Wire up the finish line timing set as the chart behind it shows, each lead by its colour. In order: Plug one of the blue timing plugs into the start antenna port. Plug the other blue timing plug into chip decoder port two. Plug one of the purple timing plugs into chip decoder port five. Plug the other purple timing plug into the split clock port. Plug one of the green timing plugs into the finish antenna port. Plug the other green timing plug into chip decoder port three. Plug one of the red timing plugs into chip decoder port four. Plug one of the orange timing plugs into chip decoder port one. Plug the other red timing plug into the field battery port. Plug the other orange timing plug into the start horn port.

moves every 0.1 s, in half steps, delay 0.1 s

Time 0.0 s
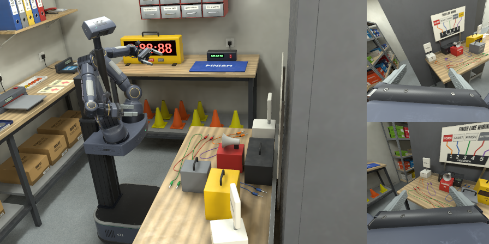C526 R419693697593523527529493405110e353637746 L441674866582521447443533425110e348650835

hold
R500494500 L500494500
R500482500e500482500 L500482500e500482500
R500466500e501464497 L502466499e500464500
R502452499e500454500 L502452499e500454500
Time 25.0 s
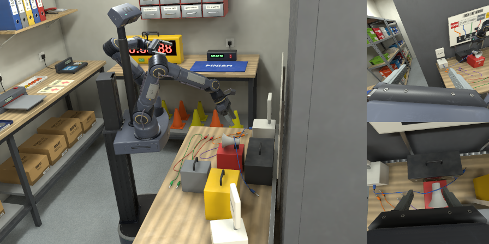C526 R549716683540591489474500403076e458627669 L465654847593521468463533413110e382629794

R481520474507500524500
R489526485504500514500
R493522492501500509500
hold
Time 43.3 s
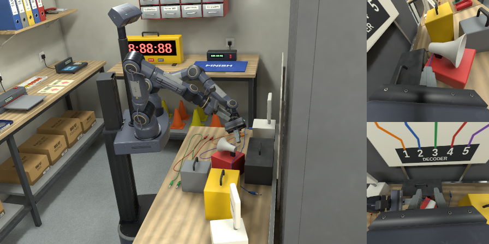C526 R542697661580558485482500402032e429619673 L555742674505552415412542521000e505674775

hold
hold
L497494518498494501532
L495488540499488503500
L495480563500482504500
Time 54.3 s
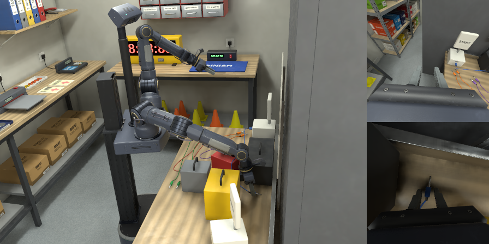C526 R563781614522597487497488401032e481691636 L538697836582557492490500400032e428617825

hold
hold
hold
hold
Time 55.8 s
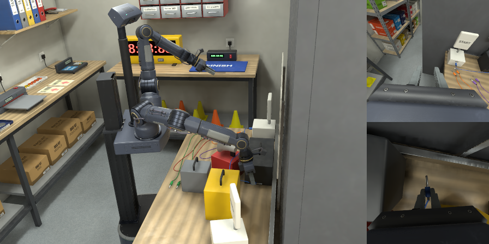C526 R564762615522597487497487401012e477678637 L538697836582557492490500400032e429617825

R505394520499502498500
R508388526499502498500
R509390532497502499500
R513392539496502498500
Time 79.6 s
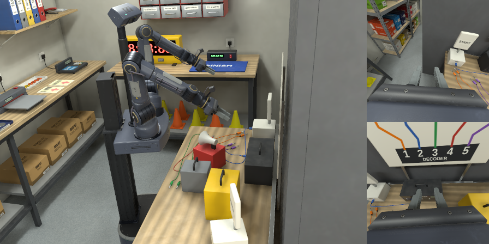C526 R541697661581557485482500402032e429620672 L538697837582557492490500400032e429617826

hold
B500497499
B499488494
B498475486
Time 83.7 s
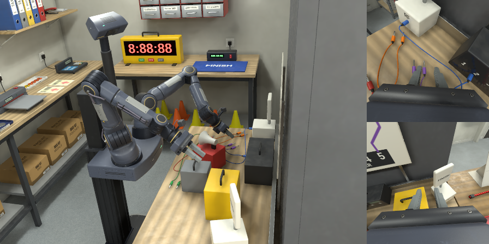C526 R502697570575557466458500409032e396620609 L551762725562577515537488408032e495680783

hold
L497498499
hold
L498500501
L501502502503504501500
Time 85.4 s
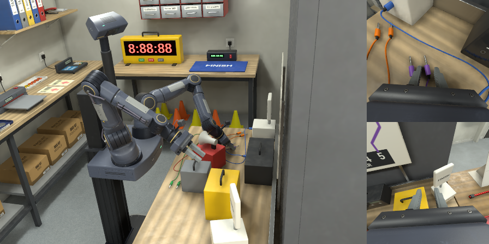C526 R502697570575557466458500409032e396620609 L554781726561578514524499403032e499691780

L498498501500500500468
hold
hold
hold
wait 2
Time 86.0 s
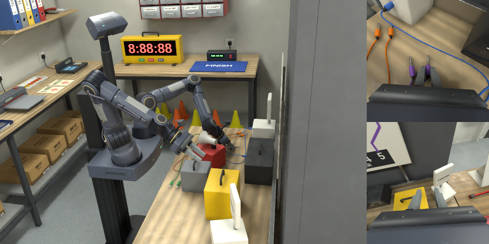C526 R502697570575557466458500409032e396620609 L554781726561578514524499403013e499691780

hold
hold
L497482499
L497464499
L499450498e491470505
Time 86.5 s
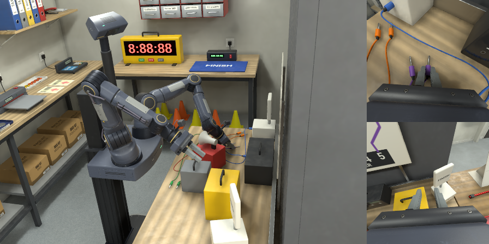C526 R503697570575557466458500409032e396620609 L554778726561578514524499403013e499688780

L499446494
L498442489
L502436483
L501430474
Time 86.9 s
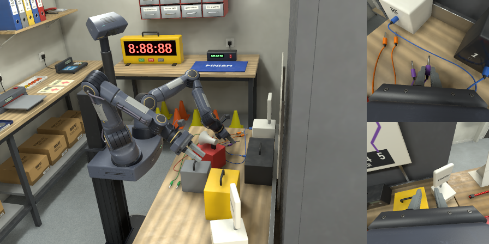C526 R502697570575557466458500409032e396620609 L554767725561578514524499403013e497680780

L501418465
L501410453
L503408445e503456466
L503414438e507466461
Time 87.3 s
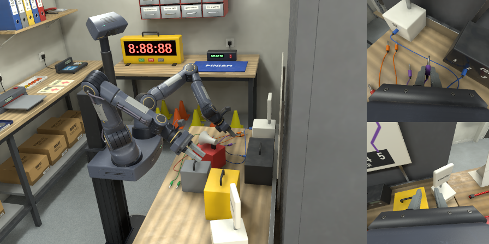C526 R502697570575557466458500409032e396620609 L555750717561578514524499403013e497669774

L501424430e513472451
L500440417e522484439
L498458404500502500500e530498427
L492480398499506498500
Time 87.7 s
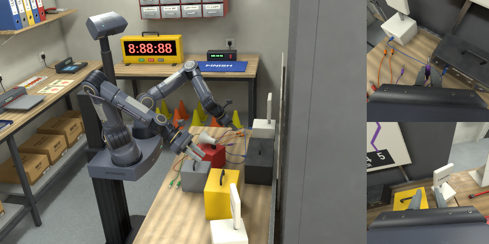C526 R502697570575557466458500409032e396620609 L555736700561578514523499403013e501666762

L484492396499510498500
L474496395496514498500
L466500397495520499500e518516439
L454502400493526500500e513516451
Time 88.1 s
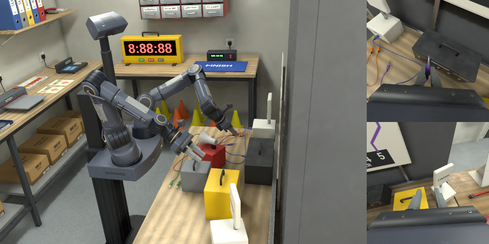C526 R502697570575557466458500409032e396620609 L551734678563578508516498401013e506668747

L445506400493530500500e511516455
L439514406493534500500e509516456
L438524413493534500500e510522462
L444538419493532500500e512532461
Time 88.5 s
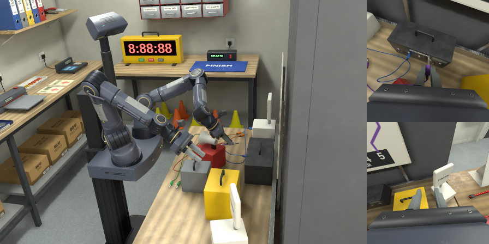C526 R502697570575557466458500409032e396620609 L540737658563578491493494400013e508671737

L457550430494526501500
L477556449494520501500
L495556464496514500500
L509546479
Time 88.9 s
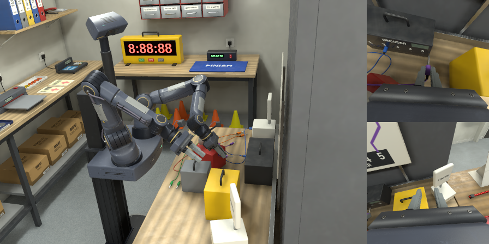C526 R502697570575557466458500409032e396620609 L533747644559577477476490403013e510679731

L510530490500502500500
L505516497
hold
L499498503
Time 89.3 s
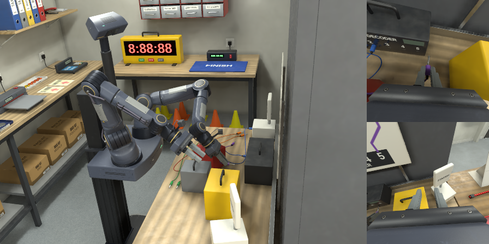C526 R502697570575557466458500409032e396620609 L535753642559577476475489404013e511682729

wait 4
L499498503
hold
hold
hold
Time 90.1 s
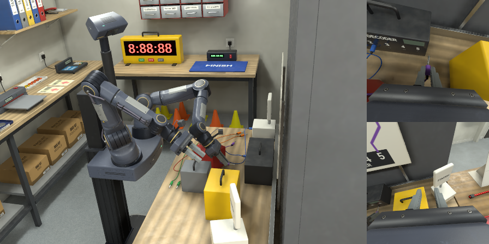C526 R502697570575557466458500409032e396620609 L535753642559577476475489404013e511682729

L515500510
L533502520
L548510530499500503500
L549518532
L535530524
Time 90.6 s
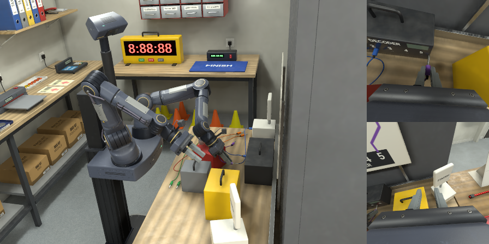C526 R502697570575557466458500409032e396620609 L543755646558578476475489404013e511683735

L520544514e505534509
L507556508e506544499
L502562503
L502548499
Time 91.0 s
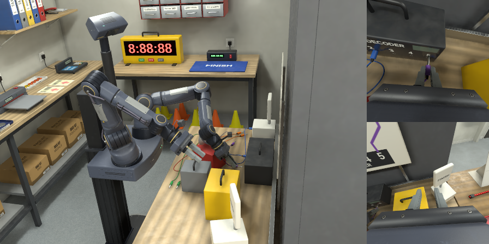C526 R502697570575557466458500409032e396620609 L547765649558578476475489404013e512691735

L506530499
L511512498
L512504497
L511498498
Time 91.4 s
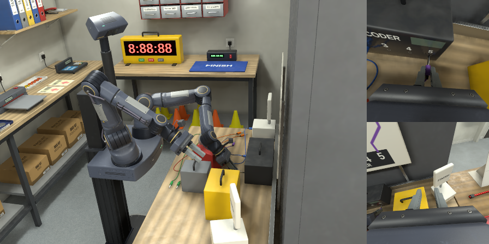C526 R502697570575557466458500409032e396620609 L549771648558578476475489404013e512694734

L508498498
L504498500
hold
hold
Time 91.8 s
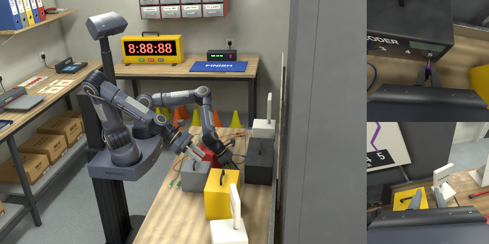C526 R502697570575557466458500409032e396620609 L550771648558578476475489404013e512694733

L503498501
L509498499
L515498498
L520498495
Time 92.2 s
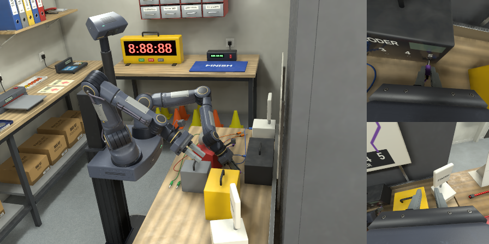C526 R502697570575557466458500409032e396620609 L551771647558578476475489404013e512694733

L525500495
L523500496
L526500497
L526498497
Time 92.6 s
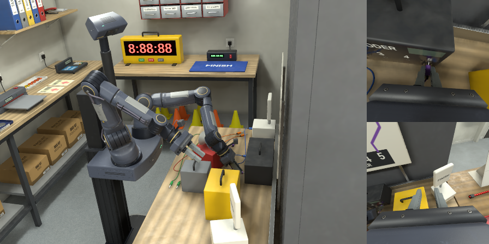C526 R502697570575557466458500409032e396620608 L554771646557579476475489404013e512695732

L518498499
hold
hold
L504498502
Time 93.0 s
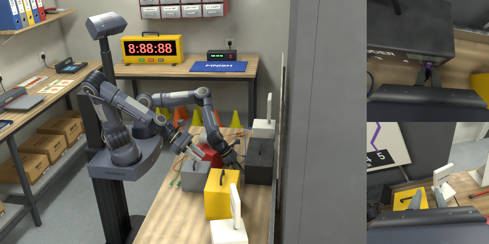C526 R502697570575557466458500409032e396620608 L556771646557579476475489404013e512695731

L498496504
hold
L498496504
hold
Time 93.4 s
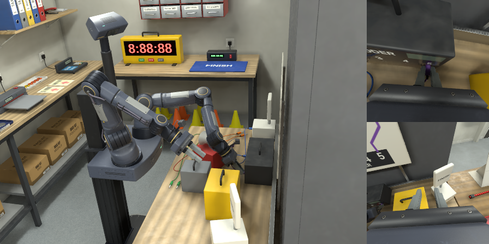C526 R503697570575557466458500409032e396620609 L556771646558578476475489404013e512695732

hold
L498496504502500499510
L498496504502500499508
hold
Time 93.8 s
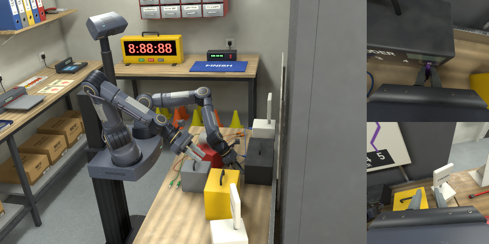C526 R502697570575557466458500409032e396620609 L556771646558578476474490404013e512694731

L498496504499500498500
hold
hold
L498498501
L492490502
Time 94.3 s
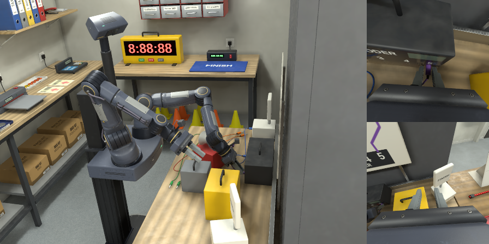C526 R502697570575557466458500409032e396620609 L556771646558578476474489404021e512694732

L489480504
L488472507
L487468510500498500511
L487456517500496500500
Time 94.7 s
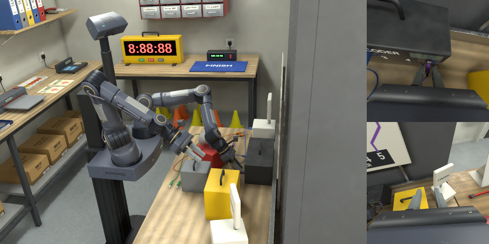C526 R502697570575557466458500409032e396620609 L553766647558578476475489404021e512691733

L492442526499494498500
L503438537500490496500e495466531
L514440548500484496500
L524446558500480496500
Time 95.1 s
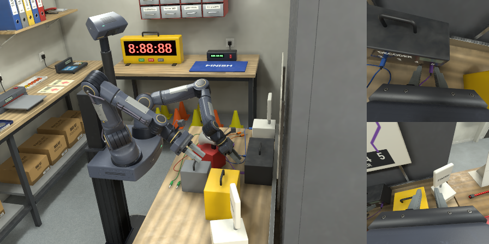C526 R502697570575557466458500409032e396620609 L554754655562576480482490402032e511683740

L533450564500478493500
L540454574502474492500
L548454583501470490500
L550458587501470490500
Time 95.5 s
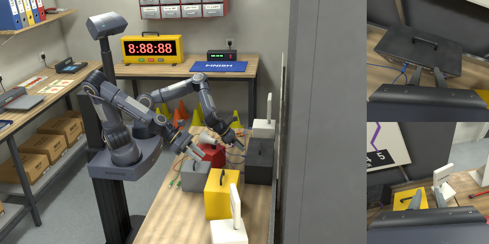C526 R502697570575557466458500409032e396620609 L562744669568573493499491400032e509676746

L553460592503468489500e490484531
L554462593505466488500e492488526
L552462594505466488500
L551464593506466490500
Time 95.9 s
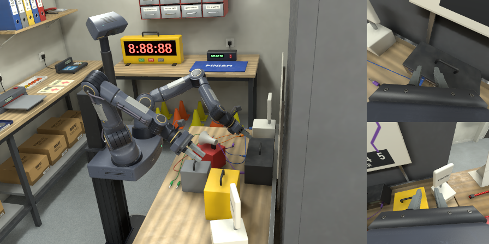C526 R502697570575557466458500409032e396620609 L574736689573567511522492403032e507672752

L551466593506466490500
L551468593506468490500
L547468589505470493500
L540474576505474493500
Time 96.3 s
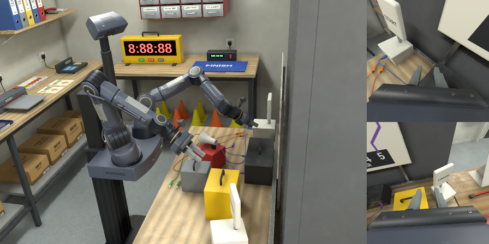C526 R502697570575557466458500409032e396620609 L585730708572562531544494410032e505670755

L531478561505478493500
L525482550504482495500
L520484539502486496500e505510497
L511492524503492498500
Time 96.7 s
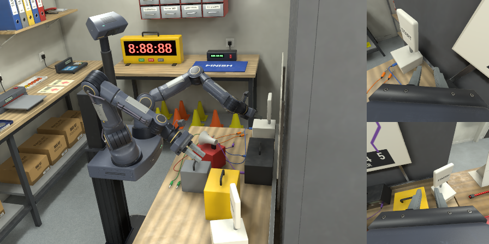C526 R502697570575557466458500409032e396620609 L591726719569558542556494417032e505671755

hold
L498498501
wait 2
L498498501
B500496500
